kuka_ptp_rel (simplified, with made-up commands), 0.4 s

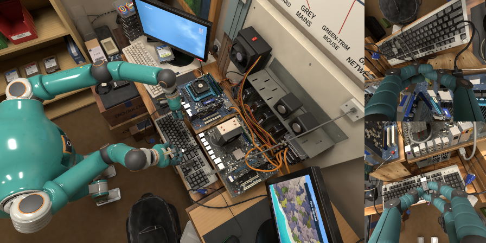R joints 88 -17 39 117 -32 -115 67, 600 -186 970, 64 9 -76, -4 -99 -15, 0, tips 0 -10 145, 12 13 146, -12 0 144. L joints 118 28 -57 46 85 -88 -64, 674 -21 958, 14 -27 -95, 32 92 -21, 0, tips 0 7 130, 12 5 128, -12 -7 131. Torso joints 381. Base. Camera 531 -395 1776, 16 38 -91, 94 -34 2

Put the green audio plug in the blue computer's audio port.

L: PTP_REL {A1 0.50, A2 -0.70, A3 -0.42, A4 -1.92, A5 -0.92, A6 0.63, A7 -4.58}
L: SET_thumb({thumb_x 0.0, thumb_y 2.1, thumb_z 2.1})
L: SET_index({index_x 0.0, index_y -2.0, index_z 1.1})
L: SET_middle({middle_x 0.0, middle_y -1.0, middle_z 2.0})
